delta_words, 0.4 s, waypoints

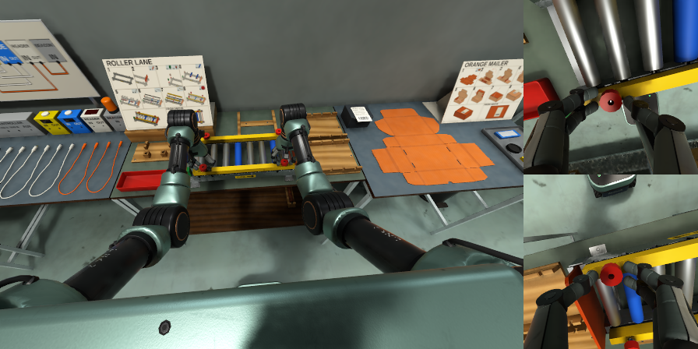R 96 631 488, 0 100 0, -99 0 11, 35, tips 0 -26 145, 12 26 147, -12 26 147. L -240 631 460, 0 100 0, 97 0 -24, 35, tips 0 26 145, 12 -25 147, -12 -25 147. Base. Camera 731, 0 83 56, 100 0 0

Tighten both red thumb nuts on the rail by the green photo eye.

R away 1 ccw 52 close 1t500501500i500500500m500500500 L down 1 away 1 ccw 52 open 1t500500500i500500500m500501500 B500500500
